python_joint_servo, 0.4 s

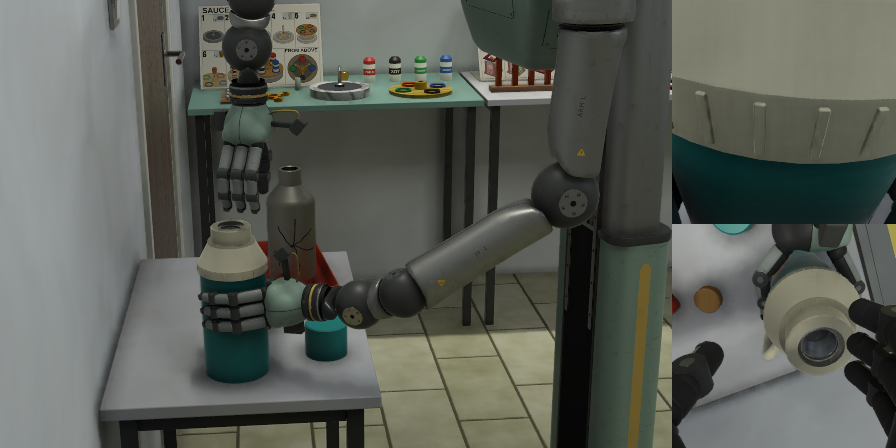R joints 96 8 -111 86 -70 7 110, 530 -1 298, 1 1 -100, 52 85 1, 81, tips 0 -50 145, 23 49 147, 0 49 147, -23 49 146. L joints 0 1 -12 66 -26 18 80, 580 3 125, 80 -60 -9, -60 -80 0, 92, tips 0 56 145, 23 -54 147, 0 -54 146, -23 -55 146. Torso joints 895. Base. Camera 838 1660 801, -25 -92 -31, -96 26 -2
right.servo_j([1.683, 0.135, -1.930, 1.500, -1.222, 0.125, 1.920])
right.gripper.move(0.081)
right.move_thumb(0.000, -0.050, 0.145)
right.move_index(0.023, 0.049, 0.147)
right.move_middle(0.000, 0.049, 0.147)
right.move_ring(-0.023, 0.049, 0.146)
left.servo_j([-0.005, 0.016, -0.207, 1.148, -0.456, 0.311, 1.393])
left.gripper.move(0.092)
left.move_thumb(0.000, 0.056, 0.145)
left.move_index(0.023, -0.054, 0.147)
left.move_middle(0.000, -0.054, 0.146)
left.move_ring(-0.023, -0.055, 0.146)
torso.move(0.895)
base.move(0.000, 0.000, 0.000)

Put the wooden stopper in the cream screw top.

right.servo_j([1.597, 0.352, -1.900, 1.778, -1.245, -0.049, 2.203])
right.gripper.move(0.082)
right.move_thumb(0.000, -0.051, 0.145)
right.move_index(0.023, 0.049, 0.146)
left.servo_j([-0.007, 0.016, -0.205, 1.154, -0.458, 0.303, 1.398])
left.gripper.move(0.077)
left.move_thumb(0.000, 0.025, 0.144)
left.move_index(0.023, -0.037, 0.148)
left.move_middle(0.000, -0.037, 0.147)
left.move_ring(-0.023, -0.036, 0.147)
torso.move(0.894)
